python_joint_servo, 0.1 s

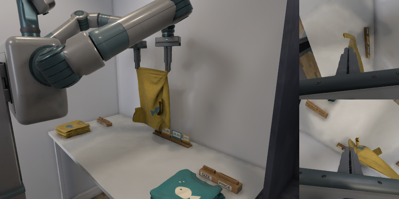R joints 120 23 -107 79 -63 92 28, 662 -133 512, -1 0 -100, -41 91 0, 3. L joints 129 19 -124 79 -50 81 -44, 661 133 512, 0 0 -100, 100 0 0, 2. Torso joints 840. Base. Camera -114 -859 582, 64 73 -22, 75 -66 -2
right.servo_j([2.093, 0.406, -1.864, 1.381, -1.092, 1.599, 0.488])
right.gripper.move(0.003)
left.servo_j([2.256, 0.338, -2.167, 1.387, -0.877, 1.421, -0.774])
left.gripper.move(0.002)
torso.move(0.840)
base.move(0.000, 0.000, 0.000)

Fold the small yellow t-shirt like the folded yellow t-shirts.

right.servo_j([2.117, 0.399, -1.906, 1.385, -1.070, 1.574, 0.689])
right.gripper.move(0.001)
left.servo_j([2.255, 0.339, -2.167, 1.389, -0.878, 1.420, -0.773])
left.gripper.move(0.003)
torso.move(0.841)
